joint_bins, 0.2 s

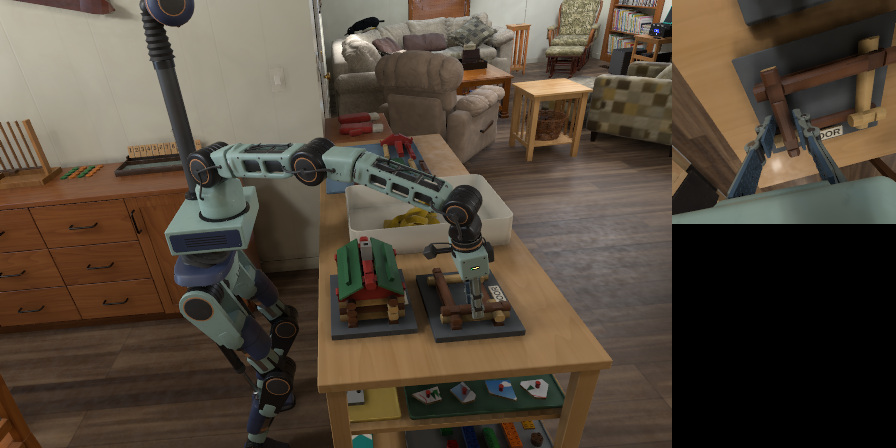R joints 34 76 5 29 3 69 -34, 672 -362 67, 17 6 -98, -1 100 6, 33. Torso joints 389. Base. Camera 384 -1163 764, -2 87 -49, 100 -3 -9

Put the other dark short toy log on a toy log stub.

129 119 128 137 128 128 128 60 128 128 128 128
